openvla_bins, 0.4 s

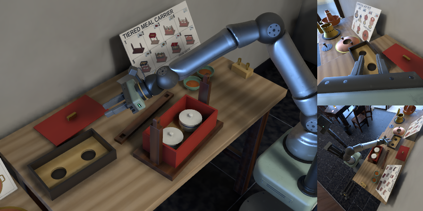R -168 14 1242, -87 47 12, -25 -65 71, 30. Base. Camera 1849, 1 -74 -67

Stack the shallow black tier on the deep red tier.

128 128 128 128 128 128 71 126 220 128
